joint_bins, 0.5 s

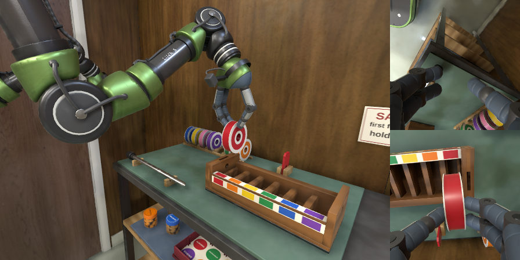R joints 25 11 116 -41 -108 -113, 459 -467 1058, 13 -4 -99, 30 95 0, 19, tips 0 -18 145, 12 18 147, -12 18 147. L joints -26 -1 124 -17 -79 -140, 485 31 1043, 14 -24 -96, 97 21 9, 30, tips 0 24 146, 12 -23 147, -12 -23 147. Torso joints 727. Base. Camera -22 -604 1155, 86 45 -24, 46 -89 1

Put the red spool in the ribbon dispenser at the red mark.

130 122 121 132 137 137 8 128 128 128 128 128 128 128 128 128 128 128 128 128 128 128 61 128 128 128 128 128 128 128 128 128 128 128 128 128
